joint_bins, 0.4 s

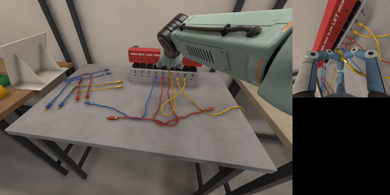R joints -27 7 80 -41 41 -133, 635 190 1074, 77 -2 -64, -64 1 -77, 12, tips 0 -11 129, 14 5 131, -14 5 131. Torso joints 66. Base. Camera 92 222 1318, 75 11 -66, 14 -99 0

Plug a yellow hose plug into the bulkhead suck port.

131 158 108 114 110 140 0 128 128 128 129 129 128 127 129 129 128 128 128 128
